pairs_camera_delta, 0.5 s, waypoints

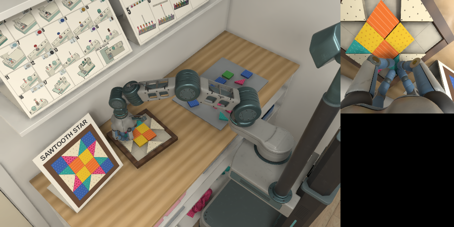R -212 107 1465, 0 65 76, -75 50 -43, 15, tips 0 -22 157, 13 0 156, 0 12 157, -20 0 157. Base. Camera 1229, -1 -65 -76

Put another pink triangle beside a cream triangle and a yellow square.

position x=+0 y=+0 z=+0 rotation rx=+0.0 ry=+0.1 rz=+0.0 grip=+14 thumb thumb_x=+0 thumb_y=-2 thumb_z=+1 index index_x=+12 index_y=+0 index_z=+1 middle middle_x=+0 middle_y=+12 middle_z=+1 ring ring_x=-3 ring_y=+0 ring_z=+0 | base forward=+0 left=+0 turn_left=+0.0
